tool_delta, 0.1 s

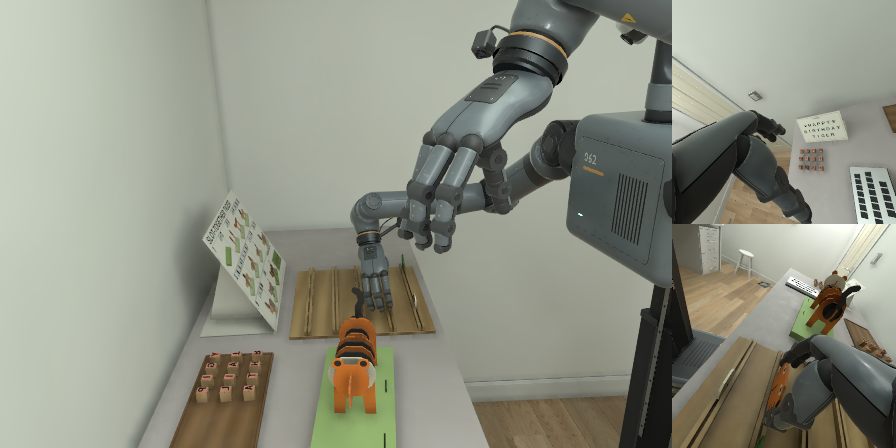R 101 641 1214, 21 98 1, -12 3 -99, 72, tips 17 6 124, 27 87 125, 6 102 124, -17 96 121. L 114 169 479, 0 100 0, 83 0 56, 96, tips 17 13 122, 29 -106 123, 6 -107 125, -18 -107 121. Base. Camera 701, -2 34 94, 100 4 0

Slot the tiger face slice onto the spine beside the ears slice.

R509500460500500501501t501502500i500498500m500509499r499509499 L500500500 B500500500
